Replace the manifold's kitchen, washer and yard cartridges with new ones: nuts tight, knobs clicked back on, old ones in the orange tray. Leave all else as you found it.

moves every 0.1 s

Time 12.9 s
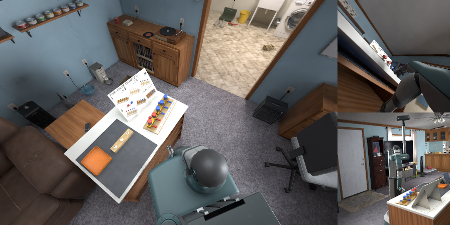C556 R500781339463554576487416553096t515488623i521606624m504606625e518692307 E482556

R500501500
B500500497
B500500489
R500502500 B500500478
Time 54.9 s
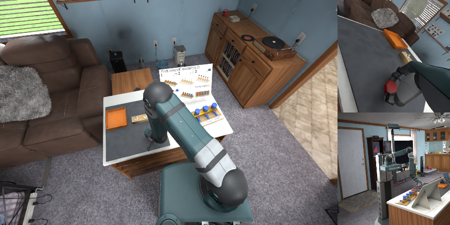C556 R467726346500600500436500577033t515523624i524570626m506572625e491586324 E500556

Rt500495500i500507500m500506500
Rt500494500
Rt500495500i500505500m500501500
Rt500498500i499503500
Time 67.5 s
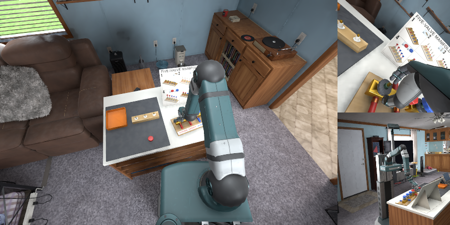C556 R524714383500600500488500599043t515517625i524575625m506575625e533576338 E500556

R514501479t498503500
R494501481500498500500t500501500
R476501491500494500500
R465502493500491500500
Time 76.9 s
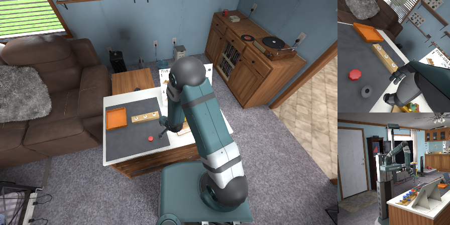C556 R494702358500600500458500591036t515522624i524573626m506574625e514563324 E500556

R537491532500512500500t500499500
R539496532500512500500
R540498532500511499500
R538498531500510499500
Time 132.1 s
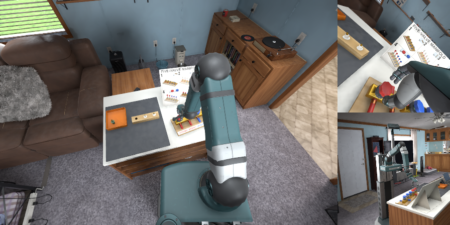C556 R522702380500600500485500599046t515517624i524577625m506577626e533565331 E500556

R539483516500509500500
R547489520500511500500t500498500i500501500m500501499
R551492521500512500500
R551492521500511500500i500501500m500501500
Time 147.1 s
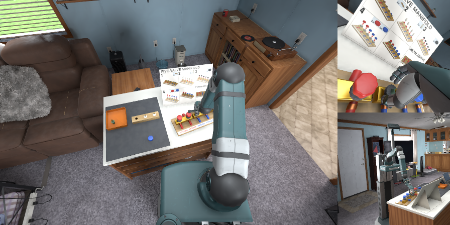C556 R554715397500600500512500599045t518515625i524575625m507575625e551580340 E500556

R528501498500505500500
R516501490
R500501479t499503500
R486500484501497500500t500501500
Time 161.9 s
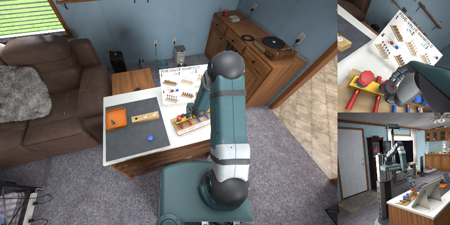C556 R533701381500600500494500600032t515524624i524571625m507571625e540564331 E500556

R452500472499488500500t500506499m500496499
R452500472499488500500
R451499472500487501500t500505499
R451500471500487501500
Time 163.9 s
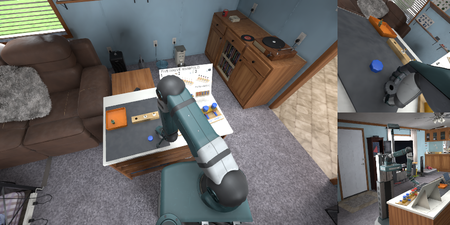C556 R485726351500600500448500586041t515520624i524575625m507576625e502586331 E500556

hold
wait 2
R500490500
R501478501t500501500i499499500
R505466503500502500500t501500500m500498500
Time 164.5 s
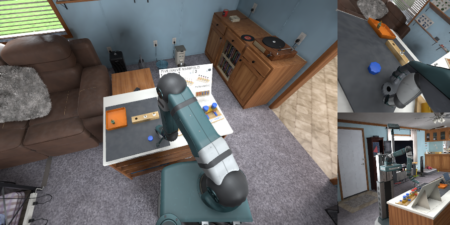C556 R485721351500600500448500586041t515519624i524575625m507576625e503581329 E500556

R510459506500503500500m500499500
R517458510500505500500t500504500i500498500m500498500
R525463515500508500500t500502500i500498500m500497500
R533474521499511500500t500503500m500498500
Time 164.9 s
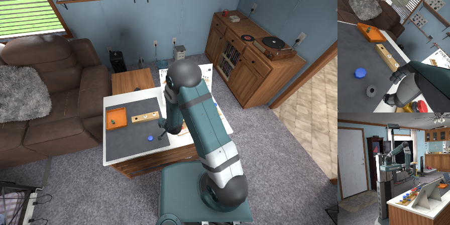C556 R492704355500600500455499589037t515522624i524573625m507574625e512564324 E500556

R540486525499512500500t500499500m499500500
R544494527500513500500m500499500
R546498529500513500500t500499500
R546499529500513499500m500499500
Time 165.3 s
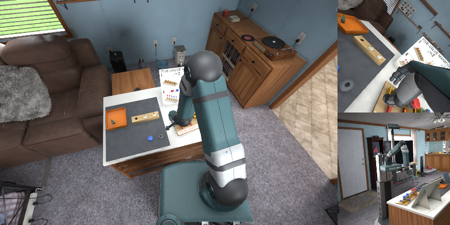C556 R509699366499600500473500596036t515521624i524573625m506572625e525561326 E500556

R547500528500512499500
R547500528501512500500
R547500528501512500500
R547499528500511500500
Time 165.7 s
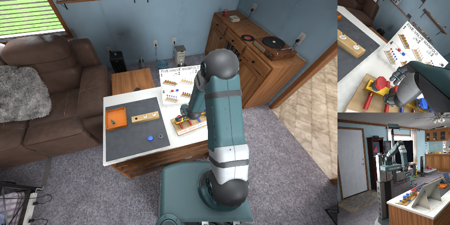C556 R528699378499600500491500600036t515521624i524573625m506572625e536562329 E500556

R547499528500511499500
R546499527500510499500
R544500525500509500500
R537500521501508500500
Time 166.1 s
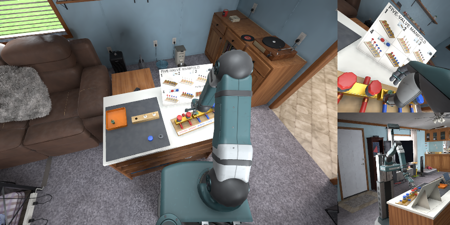C556 R546698390500600499506501600036t515521624i524573625m506572625e547564331 E500556

R529500516501505500500
R516501509
R506502503500501500500
hold
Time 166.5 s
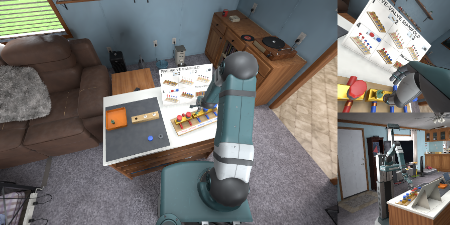C556 R553698394500600500511500599036t515521624i524573625m506572625e550565331 E500556

R501502500
R501502500
hold
hold
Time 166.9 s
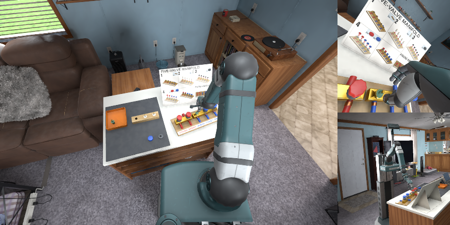C556 R554699394500600500511500599036t515521624i524573625m506572625e551565332 E500556

R500512499
R500523499
R500524500t500504500i500498500m500498500
R500519500i500495500m500495500
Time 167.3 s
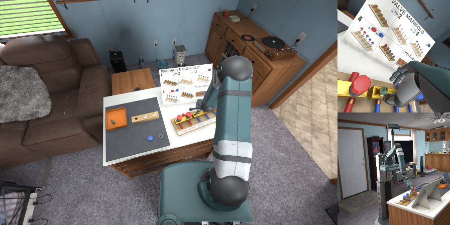C556 R554706394500600500511501599034t515523624i524572625m506571625e551571335 E500556

R500513500t500504500
R500508500t500501500i500499500m500499500
R500507499t500506499i500498499m500498499
R500507499t500504500i500495500m500496500
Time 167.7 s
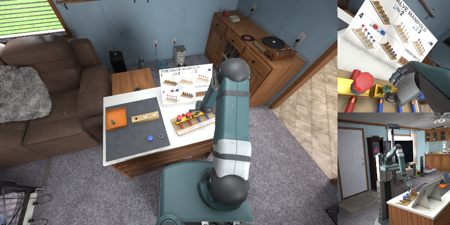C556 R553710394500600500511500599025t516527624i524568625m506567625e551574337 E500556

R500508500i500496500
R500508500t500502501i500497501m500496501
R500507500t499503500i500496500m500495500
Rt499504500i500495500m500495500
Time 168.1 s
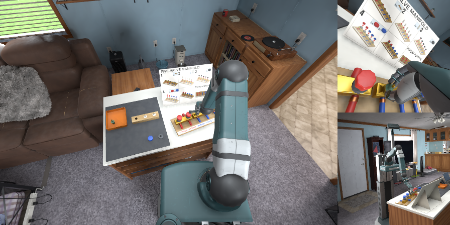C556 R553712394500600500511500599017t515531624i524563626m506561625e551576338 E500556

Rt500505500i500494500m500495500
Rt500504500i500495500m500495500
Rt500504500i500494500m500499500
Rt500505500i500494500
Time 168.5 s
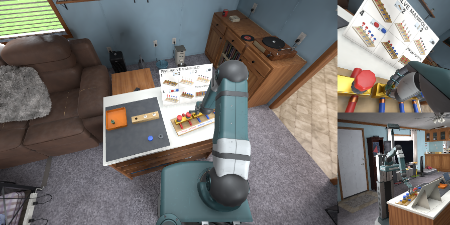C556 R553712394500600500511500599008t515535624i524557626m506559626e551576338 E500556

Ri500499499
R500500499t500501499i500497499m500498499
R500493500t501505498i499495498m500495498
R501484500t501509496i498492497m500493497
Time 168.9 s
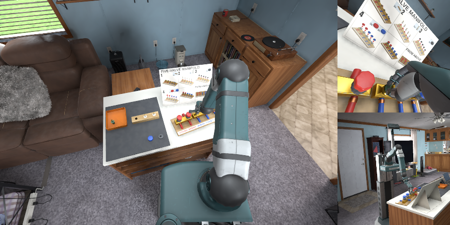C556 R553710394500600500511500599005t515536624i524555626m506558625e551575337 E500556

R501477500t501512496m500493497
R499474499
R492469497500498500500m500495498
R482466494500496500500
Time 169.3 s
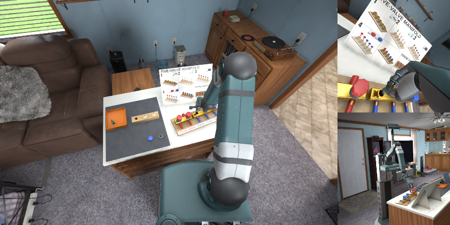C556 R551697393500600500509500600004t515537624i524555625m506557625e550566332 E500556

R467477489500493500500
R454492484500490500500
R447500482500488500500
R447502482499488500500
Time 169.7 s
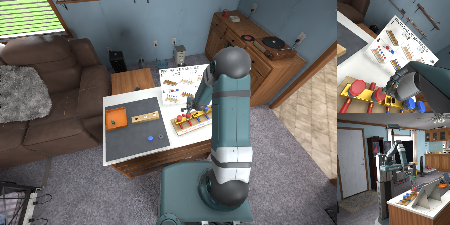C556 R533693386500600500494500600004t515537624i524555625m507557625e541559327 E500556

R446501483499487500500
R444501485500487500500
R443502488500487501500
R442502490500487501500
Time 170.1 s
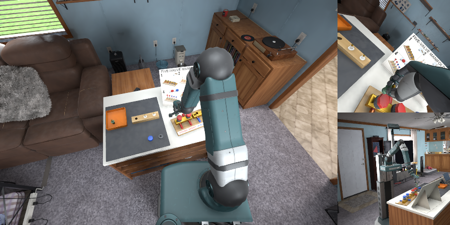C556 R510693380501600500476500597004t515537624i524555625m507557625e529558325 E500556

R442502493500488501500
R442502495500488501500
R442502497500488500500
R442502499500488500500
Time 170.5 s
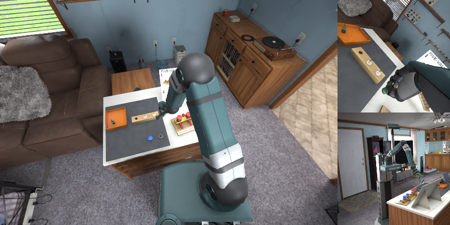C556 R487694379501600500458500591004t515537624i524555625m507557625e517560323 E500556

R442502501500489501500
R442502502500490501500
R443503502500491501500
R443502502500491501500i499495499
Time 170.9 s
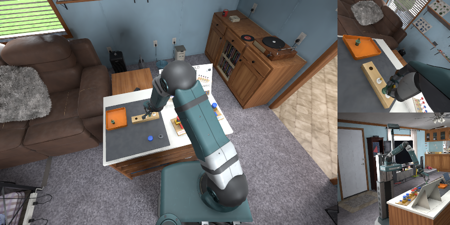C556 R463694380500600500446500584004t515537624i524555625m507557625e506565321 E500556

R443502502500491500500
R444502503500492500500
R444502503500493501500
R444502503500493501500
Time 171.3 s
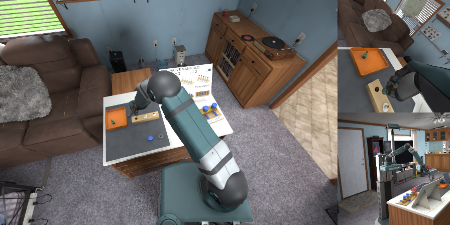C556 R439695381500600499436501577004t515537624i524555626m507557625e496573320 E500556

R444502503500493501500
R444502503501493501500
R444502503501493501500
R446504503500494500500
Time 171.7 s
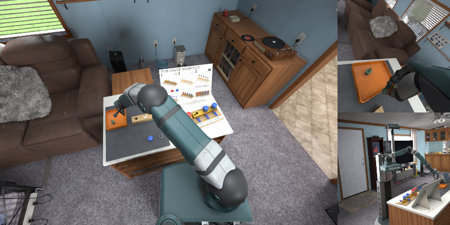C556 R416695383501600500429501570004t515537624i524555626m507557625e487584319 E500556

R450511503500495501500
R456519502501496501500
R474526501
R491527501
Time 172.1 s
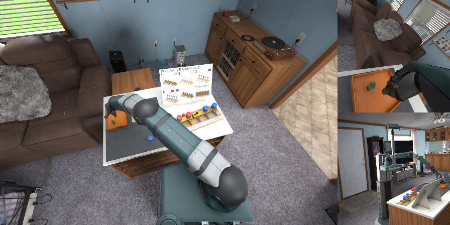C556 R401704384501600499425501567004t515537624i524555626m507557625e481602318 E500556

R500518500
R501507500t502507498i499496498m499496498
hold
R500501500500500500500
